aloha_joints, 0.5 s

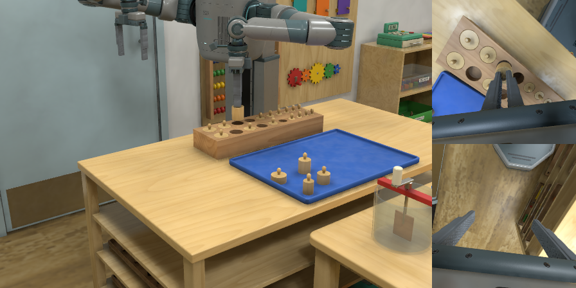R joints 104 32 -85 114 -74 97 -96, 510 -109 1017, 0 0 -100, 0 100 0, 128. L joints 89 71 -84 122 -88 94 -7, 477 395 905, 0 0 -100, -85 -53 0, 11. Torso joints 623. Base. Camera 1883 1525 1432, -70 -62 -35, -66 76 -1
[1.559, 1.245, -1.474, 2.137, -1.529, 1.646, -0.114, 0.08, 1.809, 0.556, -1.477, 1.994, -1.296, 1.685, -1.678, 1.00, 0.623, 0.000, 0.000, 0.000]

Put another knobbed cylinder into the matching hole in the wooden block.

[1.517, 1.247, -1.489, 2.142, -1.571, 1.605, -0.114, 0.00, 1.809, 0.556, -1.477, 1.994, -1.296, 1.685, -1.678, 1.00, 0.623, 0.000, 0.000, 0.000]
